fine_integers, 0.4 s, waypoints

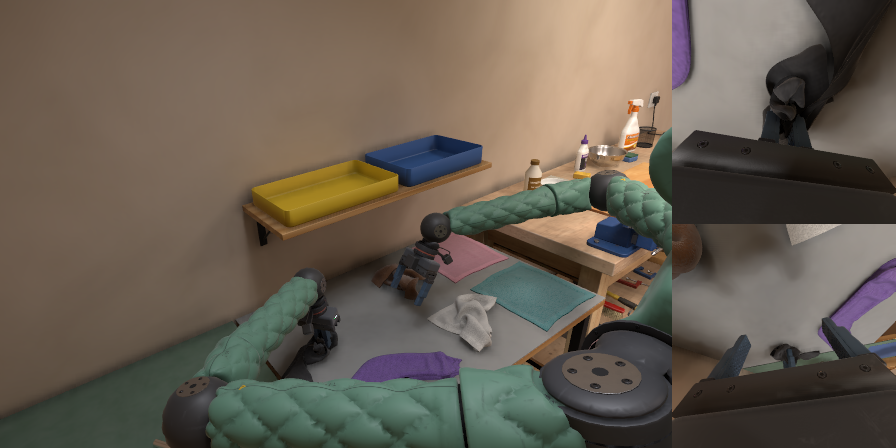R 740 -72 104, 5 50 -87, -100 9 0, 100. L 796 190 24, 0 -14 -99, 85 51 -7, 11. Camera -49 678 856, 75 -50 -43, -57 -82 -6
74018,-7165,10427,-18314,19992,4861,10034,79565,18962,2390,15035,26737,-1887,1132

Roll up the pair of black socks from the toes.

74040,-7222,10414,-18291,20004,4862,10034,79589,18497,2498,18517,24220,-1712,655
